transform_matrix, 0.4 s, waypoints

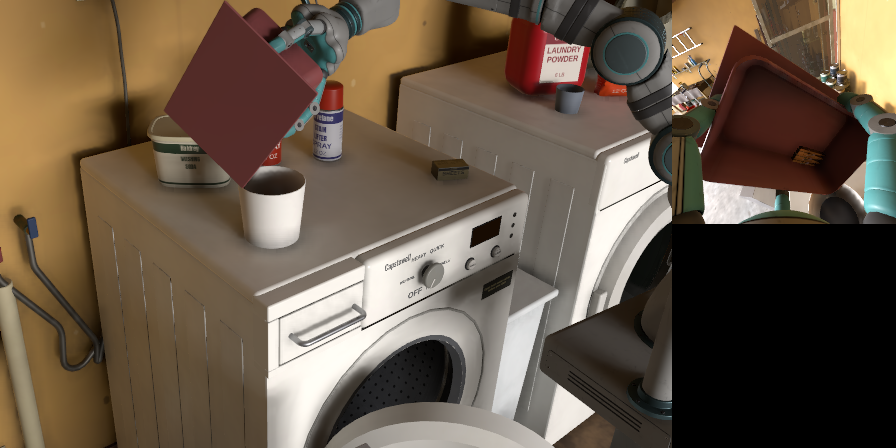R 487 585 1320, -22 93 -29, 68 -7 -73, 163, tips 0 -92 181, 81 42 179, -80 42 179. Camera -539 1138 1711, 72 -50 -49, -55 -83 4
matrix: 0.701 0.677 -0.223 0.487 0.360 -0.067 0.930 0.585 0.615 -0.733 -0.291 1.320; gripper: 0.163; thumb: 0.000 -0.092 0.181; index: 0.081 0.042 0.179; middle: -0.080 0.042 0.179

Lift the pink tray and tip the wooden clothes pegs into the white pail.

matrix: 0.773 0.589 -0.235 0.503 0.213 0.108 0.971 0.560 0.597 -0.801 -0.042 1.295; gripper: 0.149; thumb: -0.002 -0.064 0.183; index: 0.042 0.022 0.180; middle: -0.034 0.016 0.178
